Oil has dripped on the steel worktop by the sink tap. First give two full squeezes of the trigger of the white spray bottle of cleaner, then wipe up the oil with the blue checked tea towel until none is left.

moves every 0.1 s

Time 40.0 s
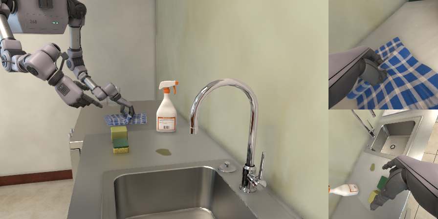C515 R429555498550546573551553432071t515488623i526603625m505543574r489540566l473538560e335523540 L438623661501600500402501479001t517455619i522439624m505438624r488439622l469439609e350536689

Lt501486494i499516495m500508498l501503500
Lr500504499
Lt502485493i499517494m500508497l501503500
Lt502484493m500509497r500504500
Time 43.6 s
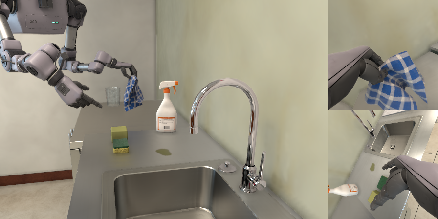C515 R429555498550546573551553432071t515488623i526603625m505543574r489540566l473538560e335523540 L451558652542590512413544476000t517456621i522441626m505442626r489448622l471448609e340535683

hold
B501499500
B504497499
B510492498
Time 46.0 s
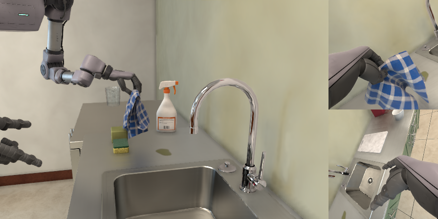C515 R427555378558546567542553426071t515488623i526603625m505543574r489540566l473538560e339523432 L467558528544590507411544487000t517456621i522441626m505442626r489448622l471448609e361535573

hold
hold
hold
hold
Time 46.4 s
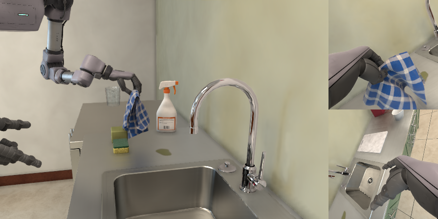C515 R427556378558546567542553426071t515488623i526603625m505543574r489540566l473538560e339523431 L467558528544590507411544487000t517456621i522441626m505442626r489448622l471448609e361535572

hold
hold
hold
hold
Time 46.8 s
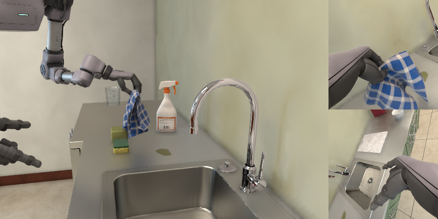C515 R427555378558546567542553426071t515488623i526603625m505543574r489540566l473538560e339523431 L467558528544590507411544487000t517456621i522441626m505442626r489448622l471448609e361535572

hold
hold
hold
hold
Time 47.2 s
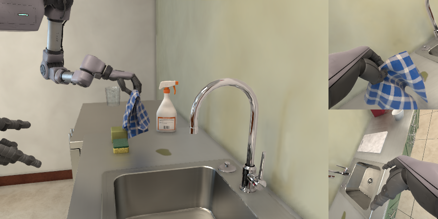C515 R427556378558546567542553426071t515488623i526603625m505543574r489540566l473538560e339523431 L467558528544590507411544487000t517456621i522441626m505442626r489448622l471448609e361535572

hold
hold
hold
hold
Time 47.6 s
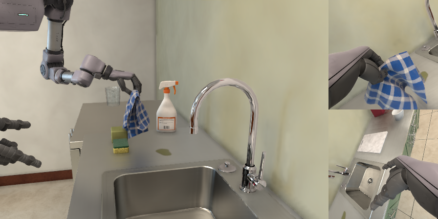C515 R427556378558546567542553426071t515488623i526603625m505543574r489540566l473538560e339523431 L467558528544590507411544487000t517456621i522441626m505442626r489448622l471448609e361535572

L505502497
L511504493
L522507488
L531510484500500499500
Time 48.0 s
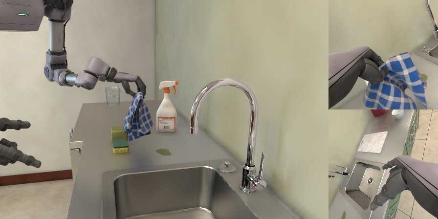C515 R427556378558546567542553426071t515488623i526603625m505543574r489540566l473538560e339523431 L474561524544590507411544487000t517456621i522441626m505442626r489448622l471448609e367537570

L539511480
L545511479501499499500
L550507481501498498500
L551503484500498498500
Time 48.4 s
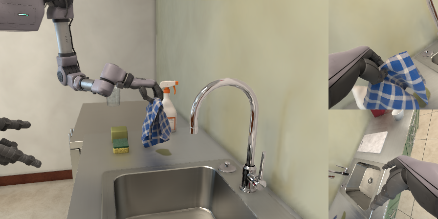C515 R427555378558546567542553426071t515488623i526603625m505543574r489540566l473538560e339523431 L494565516546589509413546485000t517456621i522441626m505442626r489448622l471448609e385541562

L552499487500497498500
L552496490500496498500
L549496493500496499500
L541499496500496501500
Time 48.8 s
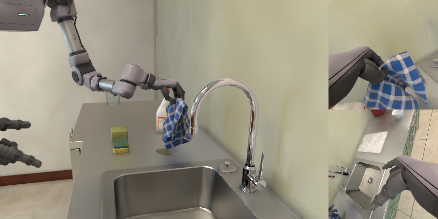C515 R427555378558546567542553426071t515488623i526603625m505543574r489540566l473538560e339523431 L516564512546588511414548480000t517456621i522441626m505442626r489448622l471448609e406538553

L525510497499496504500
L511522496497497507500
L496534495497499511500
L485542495496500513500
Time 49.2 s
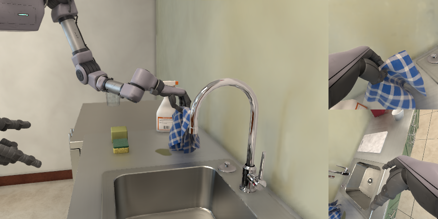C515 R427556378558546567542553426071t515488623i526603625m505543574r489540566l473538560e339523431 L519575510534594509410535476000t517456621i522441626m505442626r489448622l471448609e413536547

L479548494496500514500
L478549495496500514500
L480547494496500514500
L480546494497500514500
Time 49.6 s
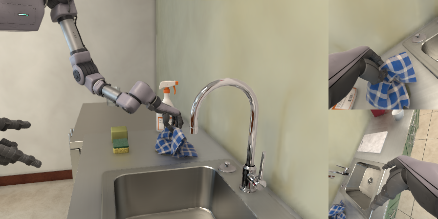C515 R427556378558546567542553426071t515488623i526603625m505543574r489540566l473538560e339523431 L509596508514599504404514474000t517456621i522441626m505442626r489448622l471448609e411537544

L480542495497500511500
L481535495497500508500
L478527495499500505500
L475518493
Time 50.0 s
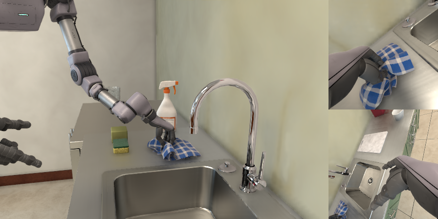C515 R427555378558546567542553426071t515488623i526603625m505543574r489540566l473538560e339523431 L501609506504600501404504474000t517456621i522440626m505442626r489448622l471448609e409537540

L470512492500500501500
L466507491
L468506488
L476505485
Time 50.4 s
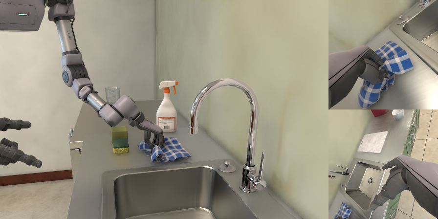C515 R427556378558546567542553426071t515488623i526603625m505543574r489540566l473538560e339523431 L489611501504600501404504474000t517456621i522440626m505442626r489448622l471448609e400539540

L492505483
L507505484
L521504490
L529504499
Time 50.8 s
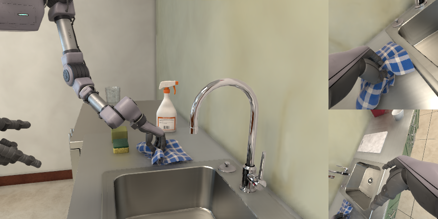C515 R427555378558546567542553426071t515488623i526603625m505543574r489540566l473538560e339523431 L493612495503600501403503474000t517456621i522441626m505443626r489448622l471448609e403537534

L529503513
L523503525
L510504532
L498504535
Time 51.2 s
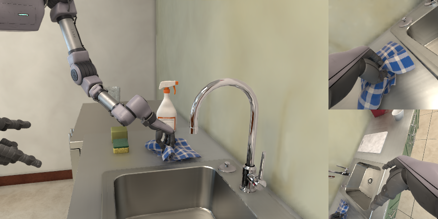C515 R427555378558546567542553426071t515488623i526603625m505543574r489540566l473538560e339523431 L501611504503600501403503474000t517456621i522441626m505442626r489449622l471448609e410536537

L483504531
L473504524
L467504511
L466504497
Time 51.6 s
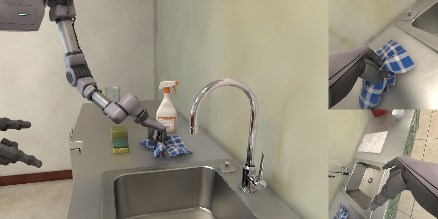C515 R427555378558546567542553426071t515488623i526603625m505543574r489540566l473538560e339523431 L490611511504600501403504474000t517456621i522440626m505442626r489448622l471448609e401539547

L471504484
L480504475500500501500
L493504469
L505504468
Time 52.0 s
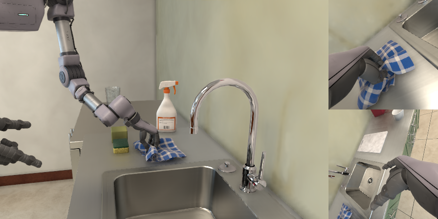C515 R427556378558546567542553426071t515488623i526603625m505543574r489540566l473538560e339523431 L485612501503600501404504474000t517456621i522441626m505442626r489448622l471448609e396540541

L518503475
L527503485
L531503499
L530503512
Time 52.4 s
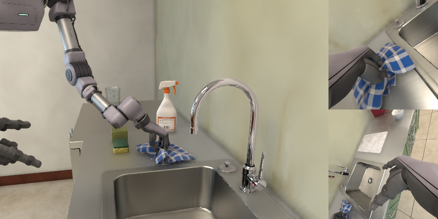C515 R427555378558546567542553426071t515488623i526603625m505543574r489540566l473538560e339523431 L496612495503600501403503474000t517456621i522441626m505443626r489449622l471448609e406536533

L522503525
L511503532
L496504534
L485504532
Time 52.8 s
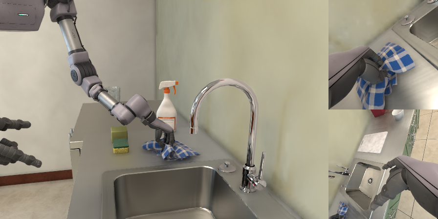C515 R427555378558546567542553426071t515488623i526603625m505543574r489540566l473538560e339523431 L499611507503600500403503474000t517456621i522441626m505442626r489449622l471448609e409537540

L474504523
L467503511
L466503496
L470503485
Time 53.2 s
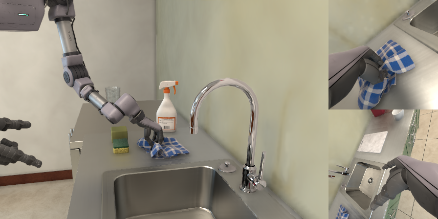C515 R427556378558546567542553426071t515488623i526603625m505543574r489540566l473538560e339523431 L487611509503600501403504474000t517456621i522440626m505442626r489448622l471448609e398540548

L478498479
L485491478
L493480482
L499471489500500499500
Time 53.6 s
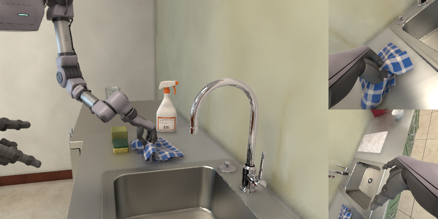C515 R427555378558546567542553426071t515488623i526603625m505543574r489540566l473538560e339523431 L482605501503600501403503474000t517456621i522441626m505442626r489448622l471448609e392540543

L502465496501500496500
L502464500503500493500
L502463500504500488500
L503464500504500485500
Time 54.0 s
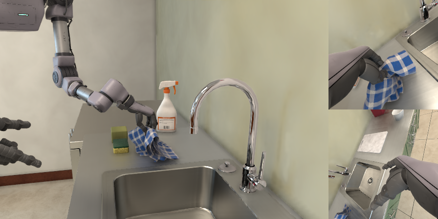C515 R427555378558546567542553426071t515488623i526603625m505543574r489540566l473538560e339523431 L483589501517598505405518475000t517456621i522441626m505442626r489448622l471448609e388541542

L503465501504500483500
L503466502505500482500
L501468506504500483500
L498469512504500486500
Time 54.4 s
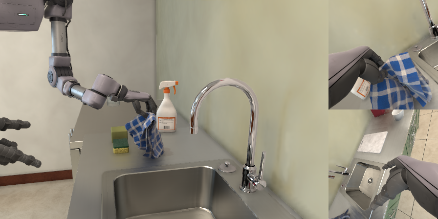C515 R427555378558546567542553426071t515488623i526603625m505543574r489540566l473538560e339523431 L485575503541591511412542476000t517456621i522441626m505442626r489449622l471448609e382541544

L492472522503499490500t502478489
L486474530502499494500l500501500
L480475537
L478475539500500499500
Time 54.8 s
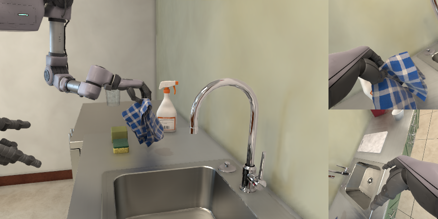C515 R427555378558546567542553426071t515488623i526603625m505543574r489540566l473538560e339523431 L478563517547587513416549477000t517456621i522441626m505442626r489449622l471449609e373540554

L478476536
L481479529
L487484520
L492490512
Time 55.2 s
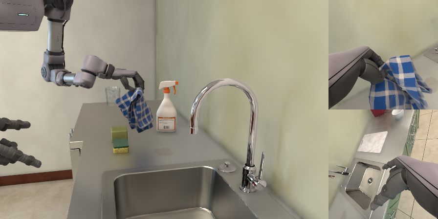C515 R427556378558546567542553426071t515488623i526603625m505543574r489540566l473538560e339523431 L471554528548587513416549477000t517456621i522441626m505442626r489449622l471449609e365538566

L496496505
L499499501500500500500
hold
hold
